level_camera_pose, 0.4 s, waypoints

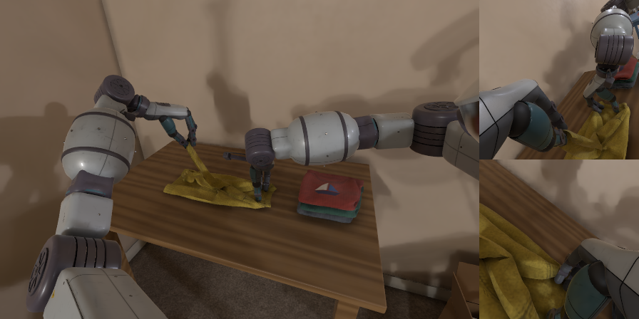R 47 529 736, -2 100 -4, 27 4 96, 44, tips 20 20 153, 30 87 154, 6 82 154. L -187 328 745, 24 96 15, -82 28 -50, 0, tips 22 -50 154, 30 -68 156, 6 -63 155. Base. Camera 551, -3 48 88, 100 5 0
R512632434498600496527504596044t500500500i500500500m500500500 L453582436524596515418528450000t500500500i500500500m500500500 B500500500

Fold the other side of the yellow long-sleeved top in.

R512633435499600496527504596045i500502500m500501500 Lt502482494i499513495m501506497
